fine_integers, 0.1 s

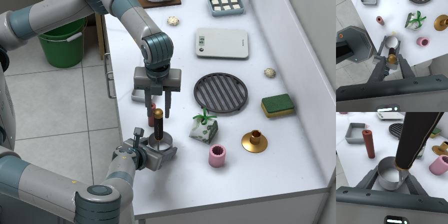R 599 -87 25, 52 63 -58, 77 -64 0, 79. L 583 -123 236, 1 0 -100, 97 -23 0, 41. Camera 438 -1201 1495, 10 65 -76, 99 -15 1
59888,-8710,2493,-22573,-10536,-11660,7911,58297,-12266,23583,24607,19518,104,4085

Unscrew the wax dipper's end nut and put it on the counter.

59918,-8684,2454,-22541,-10533,-11719,6921,58289,-12237,23526,29238,11459,95,4085
